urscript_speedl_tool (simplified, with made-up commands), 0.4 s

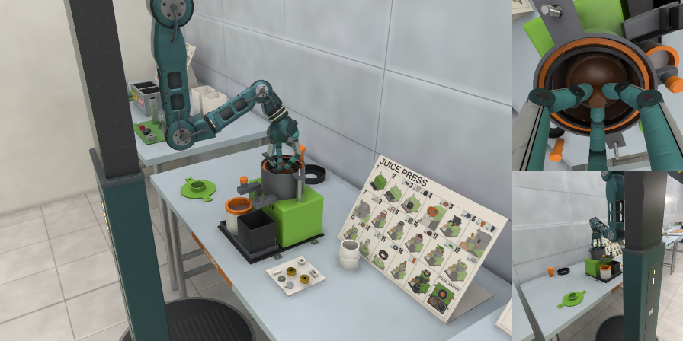R 66 624 1222, -2 100 0, -94 -2 33, 15, tips 0 -16 151, 13 8 151, -14 8 151. Base. Camera 860, -1 46 89, 100 2 0

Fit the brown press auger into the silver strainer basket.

speedl(in_tool([-0.003, -0.002, 0.002, -0.03, 0.00, 0.00]), a=5)
rq_move(232)
set_thumb([0.000, 0.000, 0.000])
set_index([0.003, 0.000, 0.003])
set_middle([0.000, 0.000, 0.003])
set_base([0.000, 0.000, 0.000])
